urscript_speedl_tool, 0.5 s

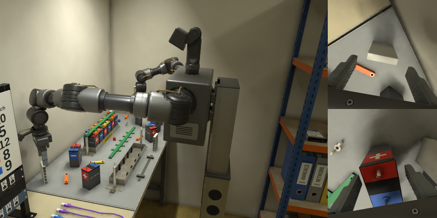R -141 668 1735, 1 100 -1, 69 0 72, 75. L -525 625 1013, 0 100 0, -58 0 82, 84. Base. Camera 749, 2 33 94, 100 -5 0

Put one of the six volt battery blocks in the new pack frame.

speedl(in_tool([0.000, 0.000, 0.003, 0.00, 0.01, 0.00]), a=5) # right
rq_move(174) # right
speedl(in_tool([0.000, 0.000, 0.000, 0.00, 0.00, 0.00]), a=5) # left
rq_move(60) # left
set_base([0.000, 0.000, 0.000])
